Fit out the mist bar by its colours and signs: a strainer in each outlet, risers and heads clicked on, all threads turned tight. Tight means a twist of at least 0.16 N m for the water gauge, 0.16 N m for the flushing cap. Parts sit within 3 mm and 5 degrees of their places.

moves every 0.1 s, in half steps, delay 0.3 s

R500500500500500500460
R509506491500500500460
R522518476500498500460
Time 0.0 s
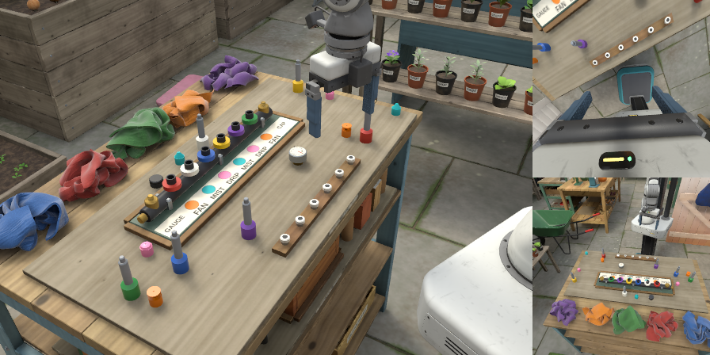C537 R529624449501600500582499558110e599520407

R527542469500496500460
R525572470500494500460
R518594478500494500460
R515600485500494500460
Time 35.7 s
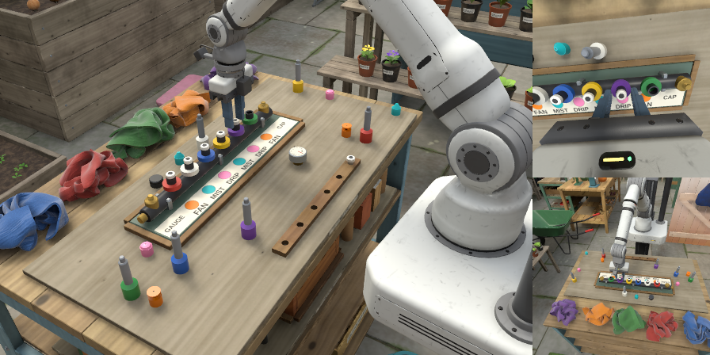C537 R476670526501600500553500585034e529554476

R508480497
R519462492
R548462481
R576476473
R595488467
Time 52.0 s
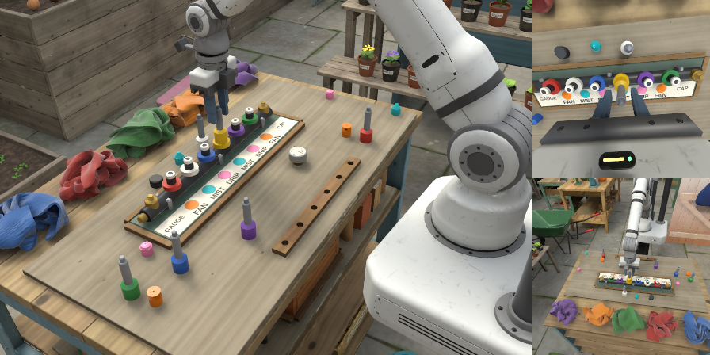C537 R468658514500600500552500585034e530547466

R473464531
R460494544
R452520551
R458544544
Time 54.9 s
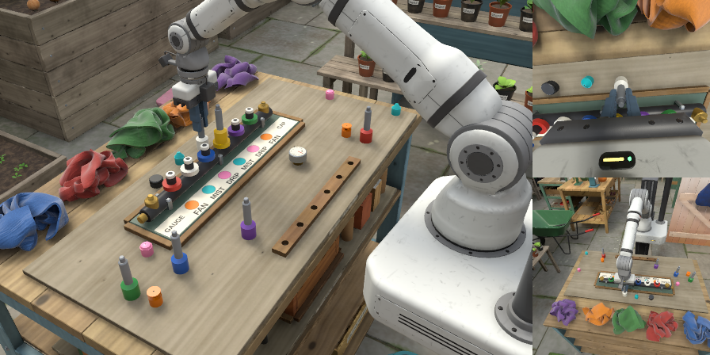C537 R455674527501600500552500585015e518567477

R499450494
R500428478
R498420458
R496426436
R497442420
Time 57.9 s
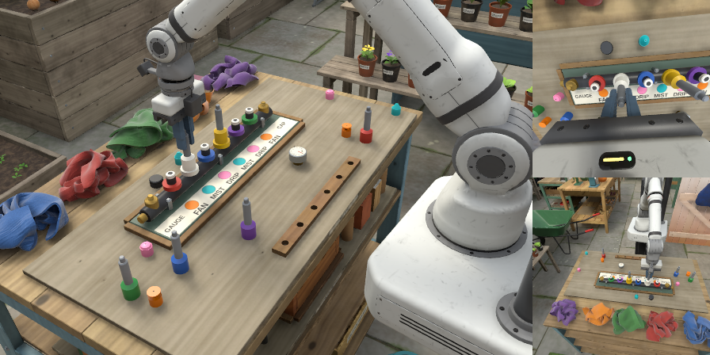C537 R453660488500600500552500585015e522548454

R502494500500500500519
hold
hold
hold
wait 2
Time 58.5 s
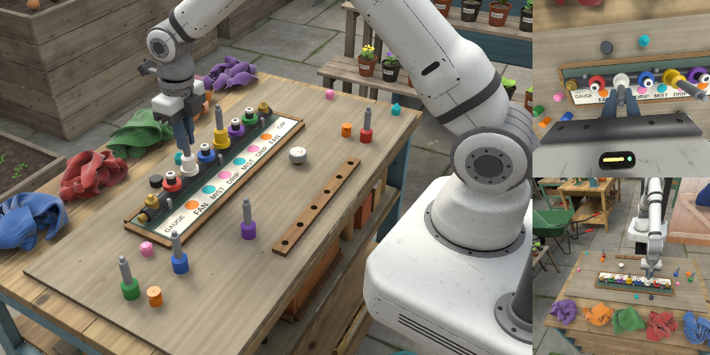C537 R453660488500600500552500585018e522547454

R500486498
R500460500
R500436500
R502424498
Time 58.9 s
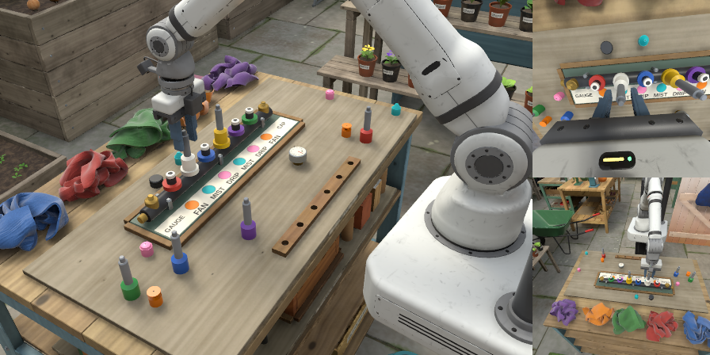C537 R453659488500600500552500585034e522547454

R501434484
R501460464
R502484438
R504496411
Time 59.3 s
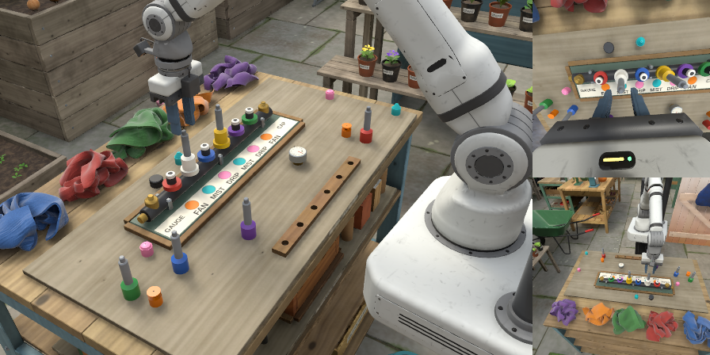C537 R453647488500600500552500585034e527543452

R502498395
R502498389498500500500
R504500389
R504500389
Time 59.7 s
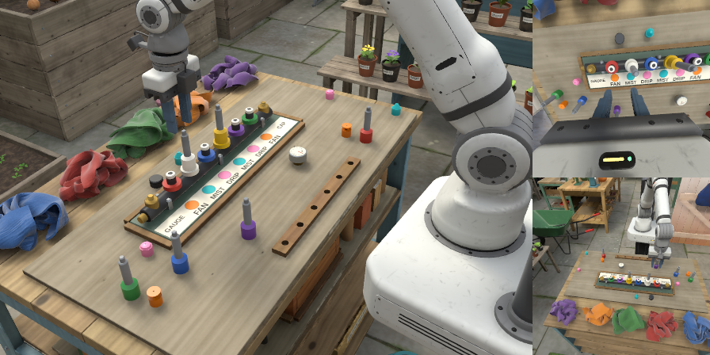C537 R453642475500600500552500585034e530538445

R502498389
R502500389
R503506401
R503518423
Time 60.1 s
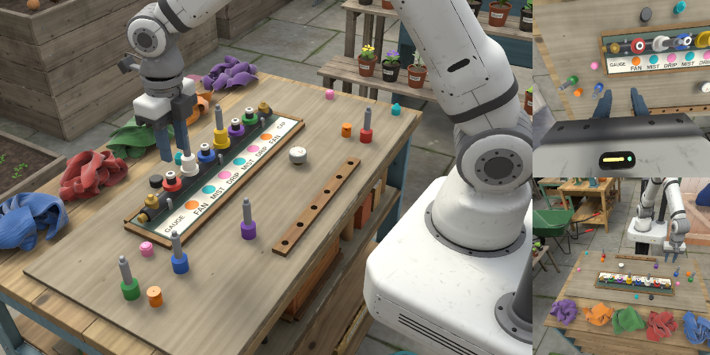C537 R454641451500600500552500585034e533535435

R501542450
R500574476
R499582492
R498568500
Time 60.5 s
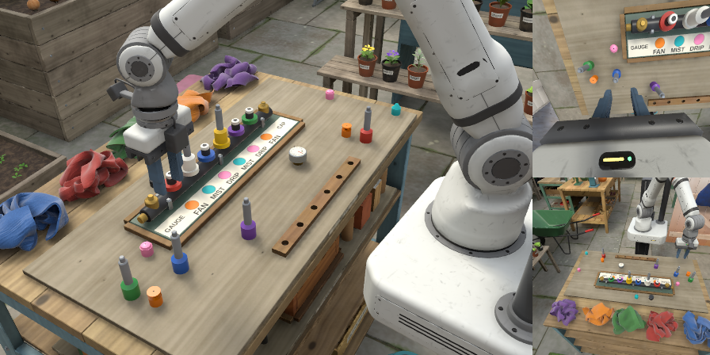C537 R455643430500600500552500585034e533534426

R500542500500500500500
hold
R500502500
hold
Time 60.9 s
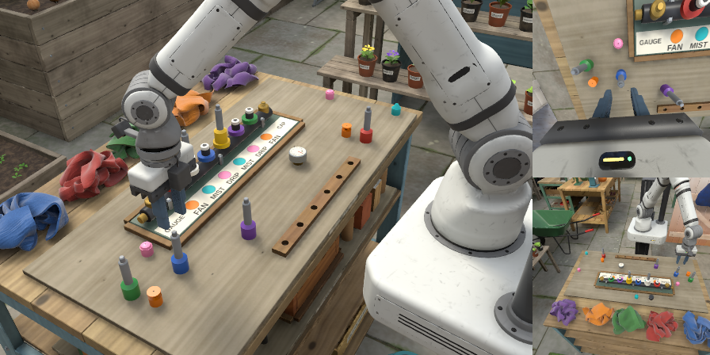C537 R455658427501600500552500585034e526539425

hold
R500514500
R498530502
R498544502
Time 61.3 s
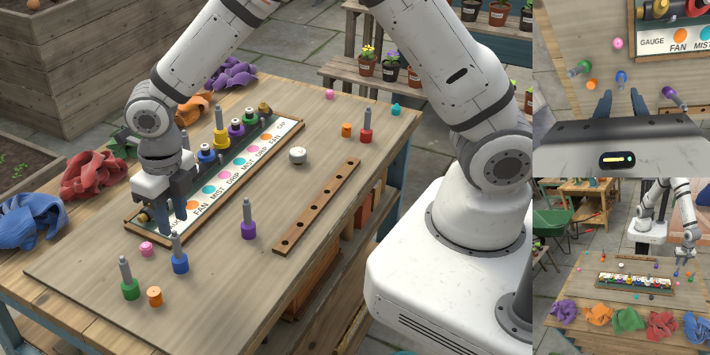C537 R455661427501600500552500585034e524539425

R498548500
R500542498
R500530500
R500516500
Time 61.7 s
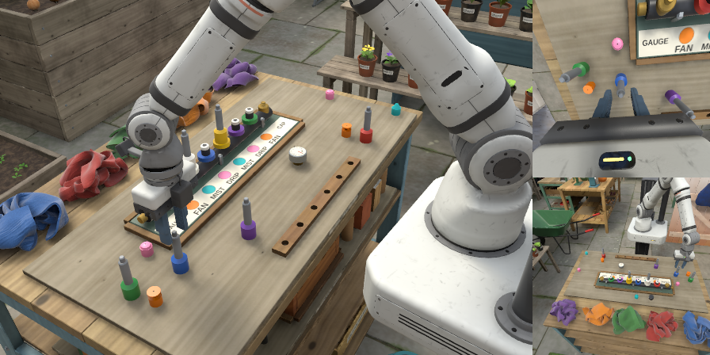C537 R455668427501600500552500585034e521542426

hold
R502500500
R502500500500500500466
hold
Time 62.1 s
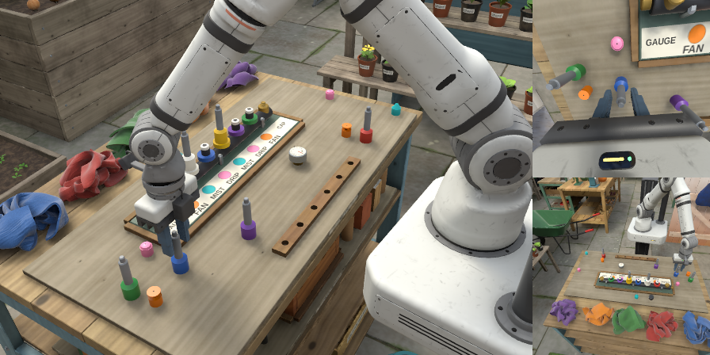C537 R454673427501600500552500585034e517545426

hold
hold
hold
hold
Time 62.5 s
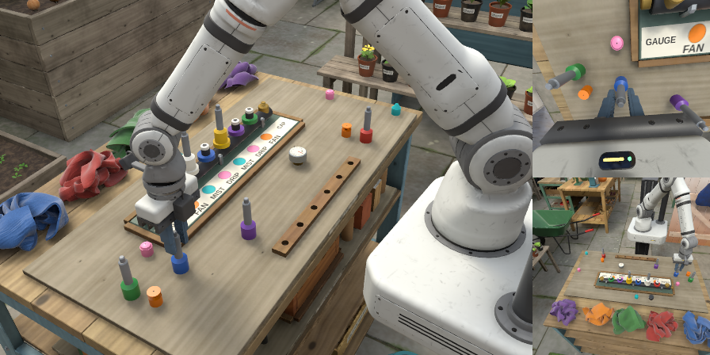C537 R455674427501600500552500585018e517545426

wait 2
R500474502
R500444504
R501416510
R501402516
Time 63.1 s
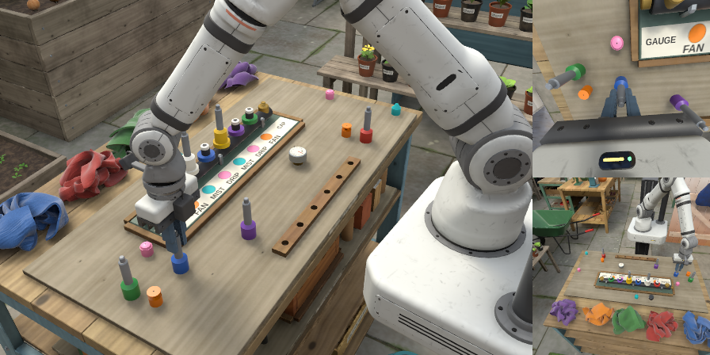C537 R455673427501600500552500585014e517545426

R503396530
R506400542
R507410556
R506420568
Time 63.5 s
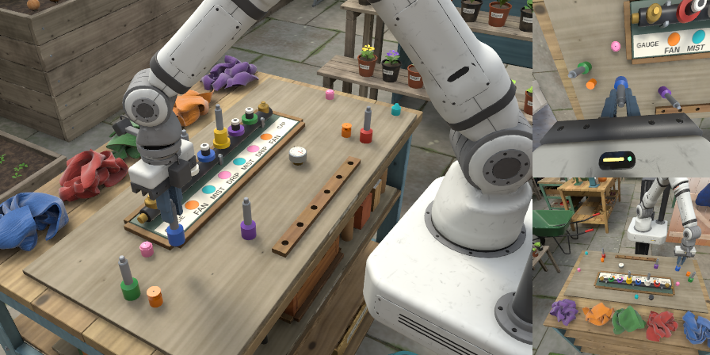C537 R455654430500600500552500585014e526538426

R508434582
R509446592
R509460602
R510472606
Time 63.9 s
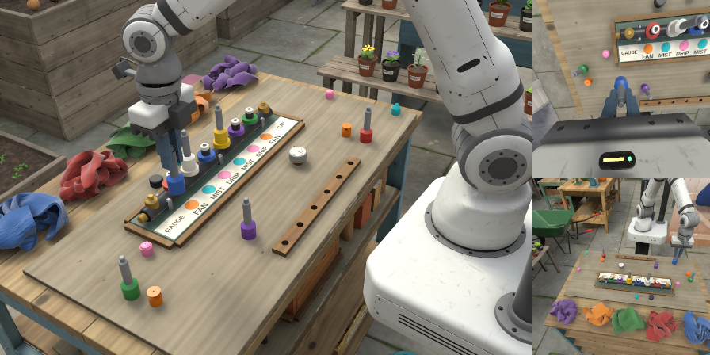C537 R456637441501600499552500585014e536532430

R508484608
R510492610
R510504610
R510516606
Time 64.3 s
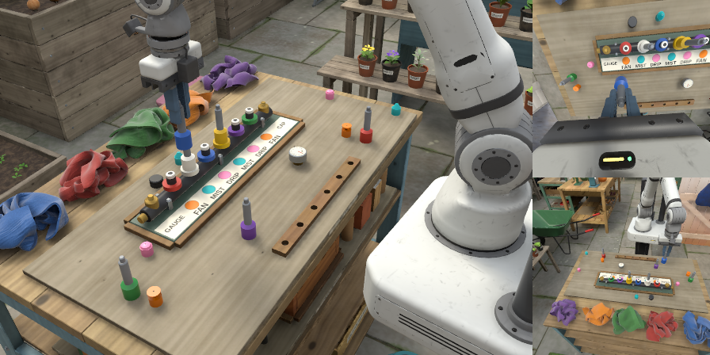C537 R458628465501600499552500585014e539531438

R509538596
R508556584
R506576562
R502586542
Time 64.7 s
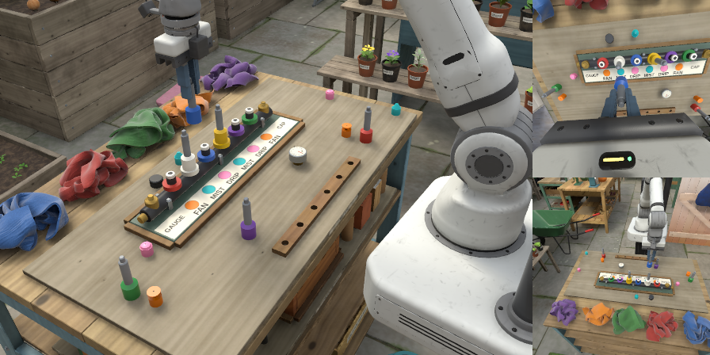C537 R460630488501600499552500585014e537535448

R502576522
R501556508
R502528500
hold
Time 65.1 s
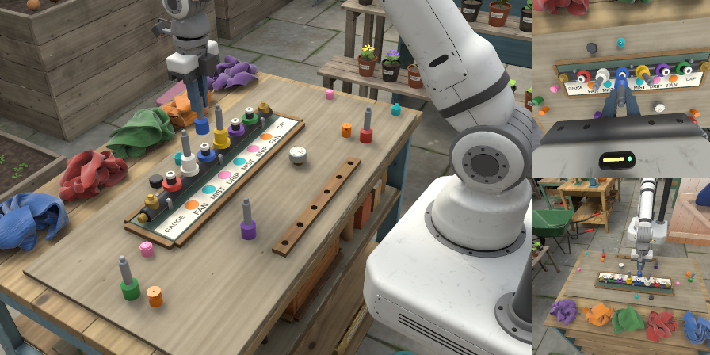C537 R461646501501600499552500585014e531542457

hold
hold
hold
R500500500
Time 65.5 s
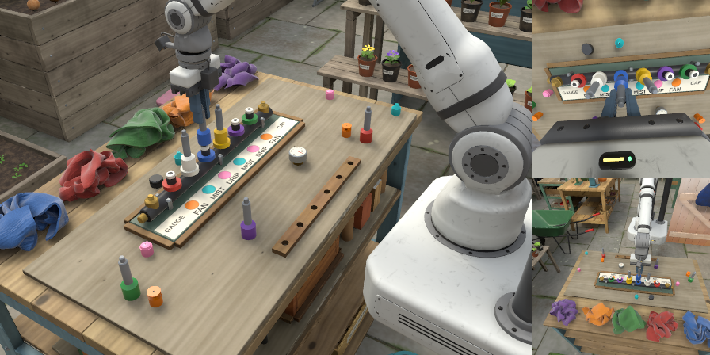C537 R461652501501600499552500585014e528544459

R500506500
R498516500
R498526500
R498534500502500500500
R500534500
R500530498
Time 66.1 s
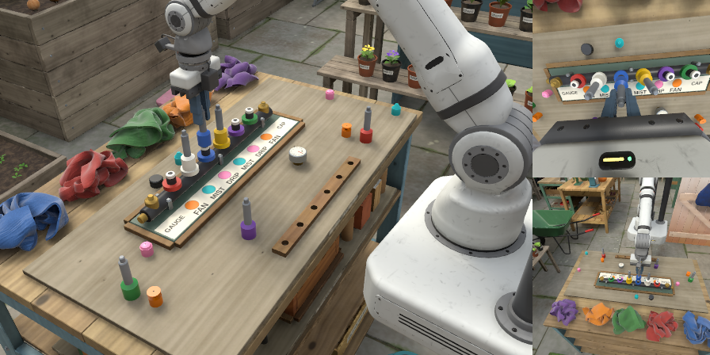C537 R461653501501600499552500585014e528545459

R502524498
R500526500
R500532500
hold
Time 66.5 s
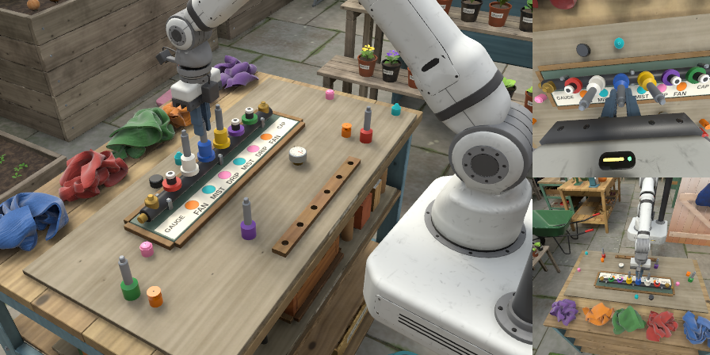C537 R461660501501600500552499585014e525547460

R500522500
R500504500
R500496500
R500494500
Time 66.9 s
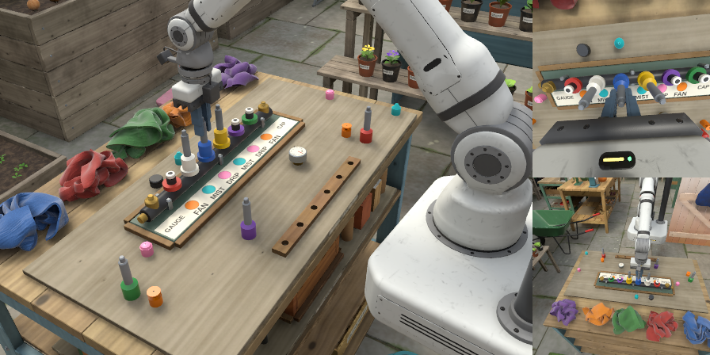C537 R461660501500600501552500585014e525547460

hold
hold
R500494500500500498520
hold
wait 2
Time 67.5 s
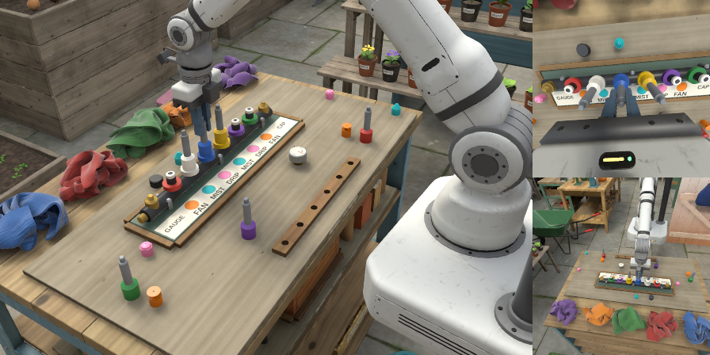C537 R461660501500600500552500585014e526547460

hold
hold
R502486500
R500462500
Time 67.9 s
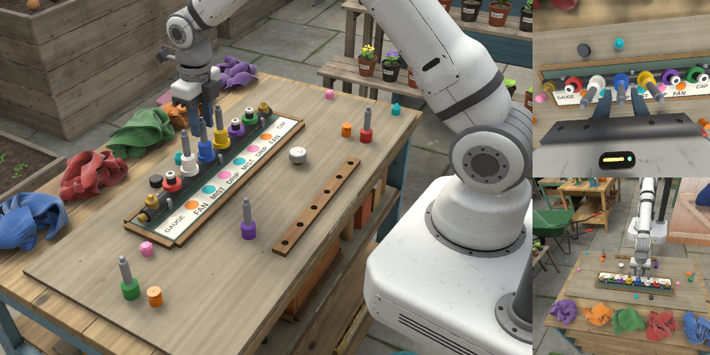C537 R461659501501600500552499585034e526547460

R502436498
R503418492
R512422475
R523448450
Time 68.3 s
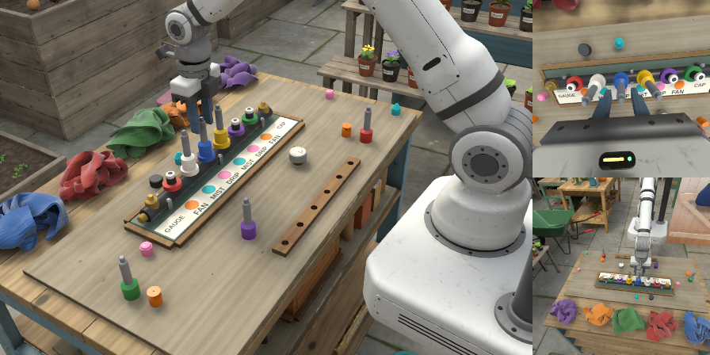C537 R461655501501600500552499585034e527545459

R535474426
R542490410498500500500
R547498401
R549500399
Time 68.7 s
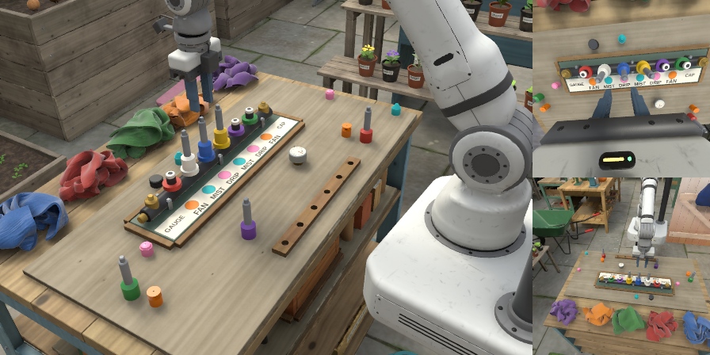C537 R463640495501600500552499585034e534538453

R547500399
R547500399
R545510405
R542530414
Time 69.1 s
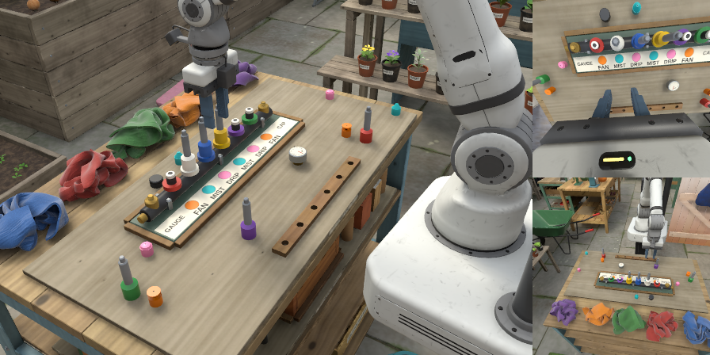C537 R473639475501600500552500585034e545530442

R530556433
R518582460
R508586481
R501570494
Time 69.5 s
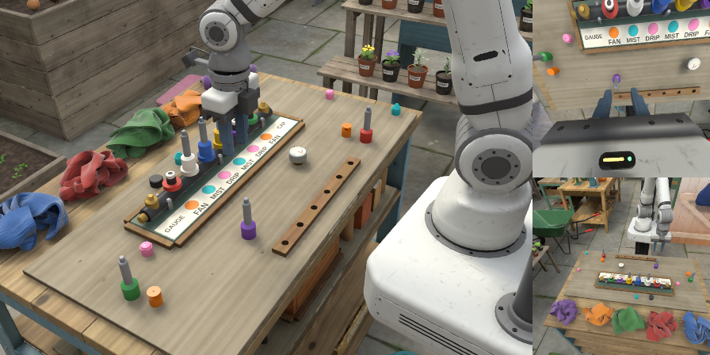C537 R483642454501600500552499585034e553525433

R500542500
R502516500
hold
R500498500
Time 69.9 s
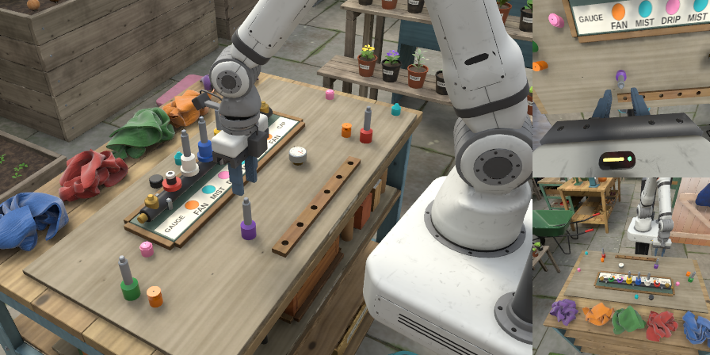C537 R486658448501600500552500585034e544528434

hold
hold
R500514500
R500530500
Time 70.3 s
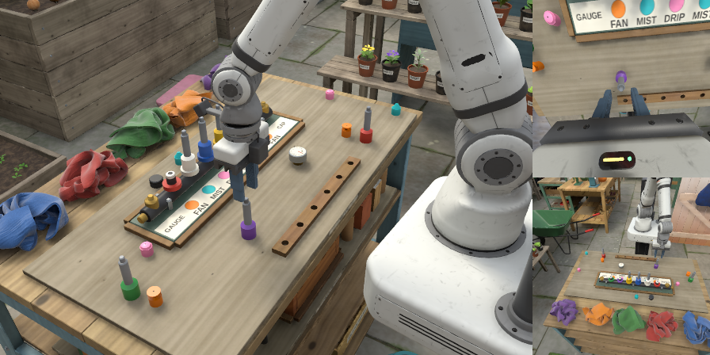C537 R486661448501600500552500585034e543529434

R500544500
R500548500
R500542500
R500530500
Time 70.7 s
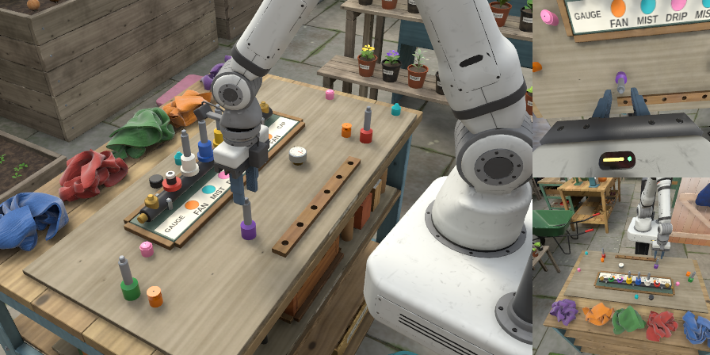C537 R486664448501600500552500585034e540530435

R500514500
R500504500
hold
R500500500500500500466
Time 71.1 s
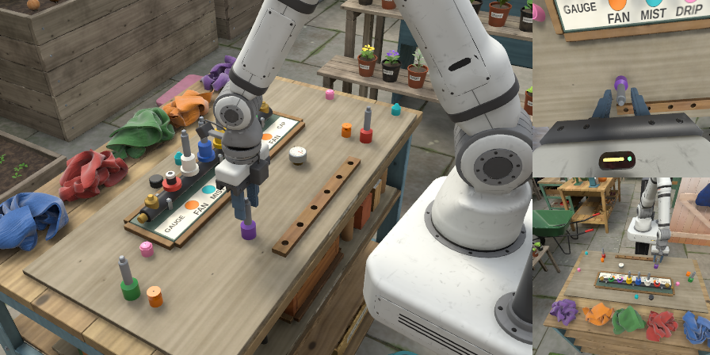C537 R486673448501600500552500585034e534534437

hold
hold
hold
hold
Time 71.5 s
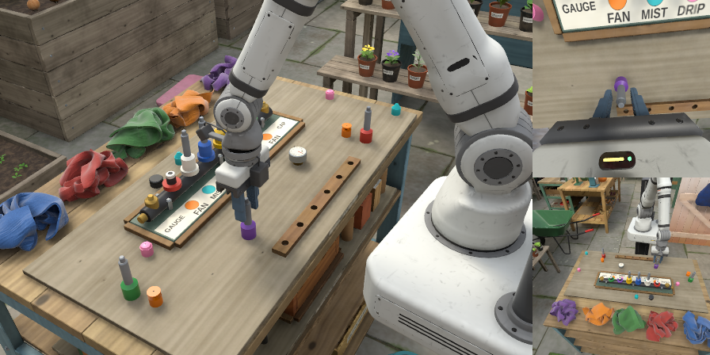C537 R486673448501600500552500585028e533535437

hold
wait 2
R500474502
R499448510
R498432526
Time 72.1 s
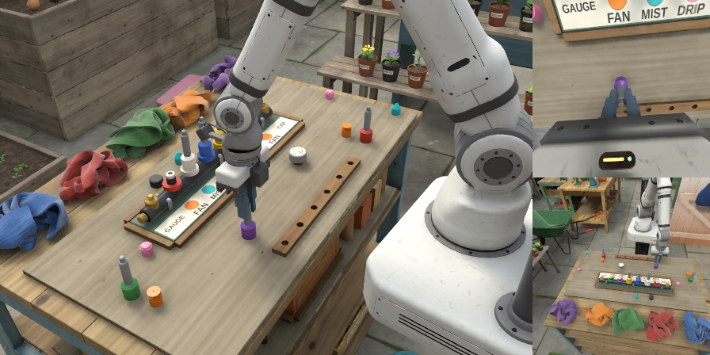C537 R486673448501600500552500585015e533535437

R496430545
R492436567
R490444585
R489456597
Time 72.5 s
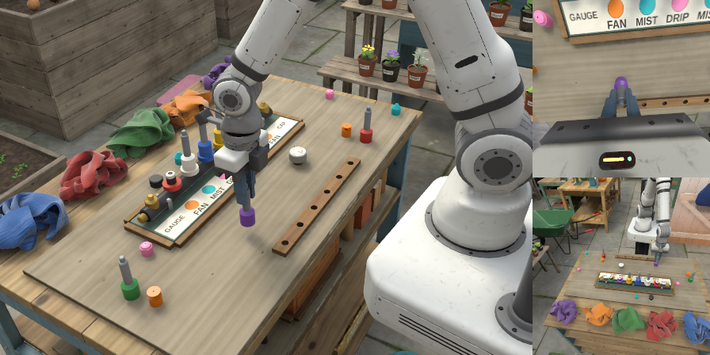C537 R485664451501600500552500585015e540531436

R490466603
R488476608
R488482608
R488488608
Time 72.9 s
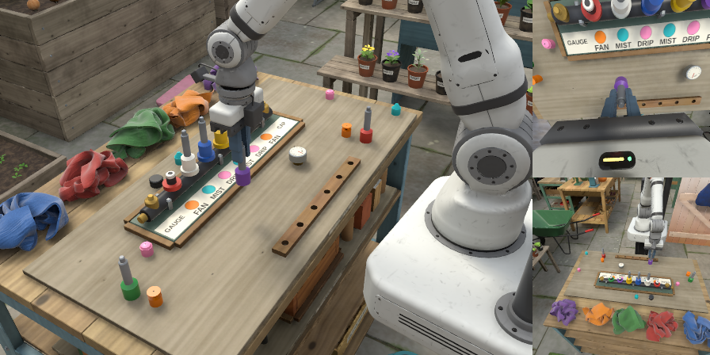C537 R483652468501600499552500585015e545529441

R488490610
R488494610
R488498610
R488502606
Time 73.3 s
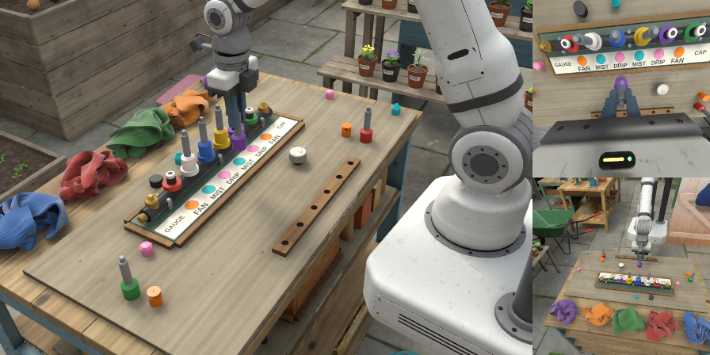C537 R480648492501600499552500585015e543533451

R489510597
R493522571
R496528543
R498518516
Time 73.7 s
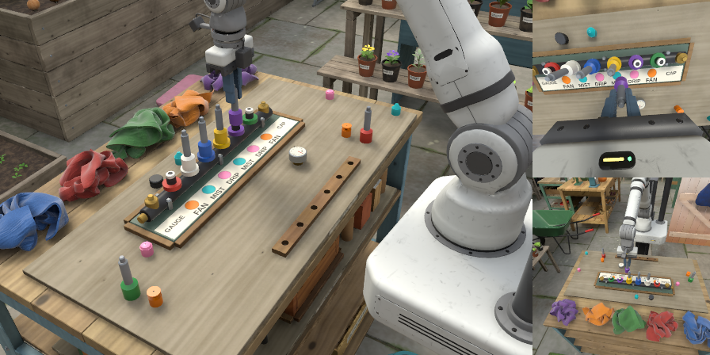C537 R478647516501600499552500585015e538540464

R500506504
hold
hold
R500510498
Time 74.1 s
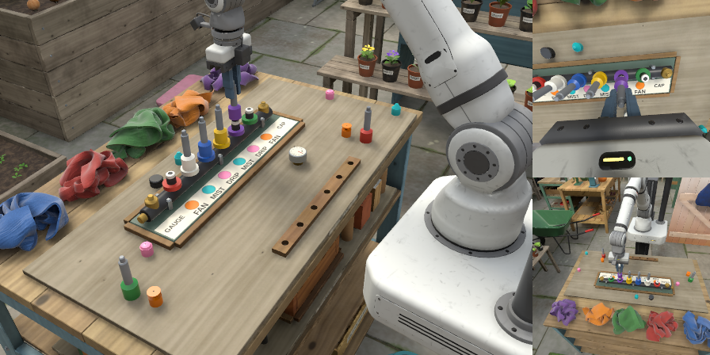C537 R476652526501600499552500585015e535546471

R498520498
R498530498
R500534500
R502532500
